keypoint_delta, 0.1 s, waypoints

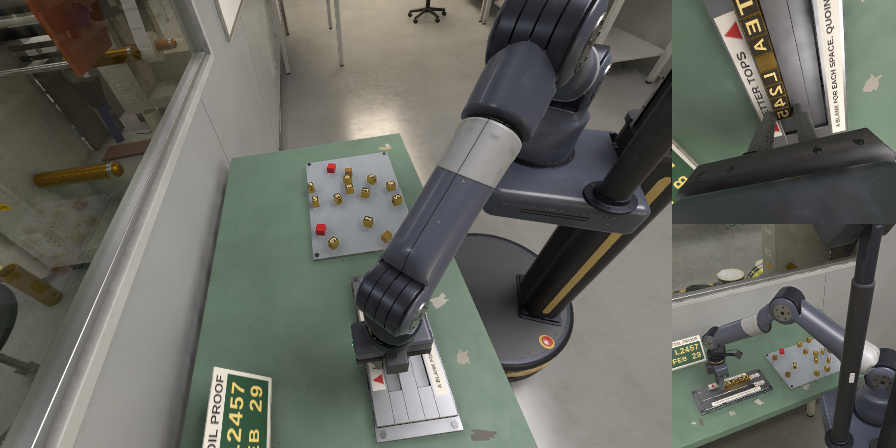R 36 566 179, 1 100 0, 99 -1 11, 29. Base. Camera 594, -7 75 66, 100 10 0

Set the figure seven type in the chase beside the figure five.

R499480506501500500501500500 B500500500
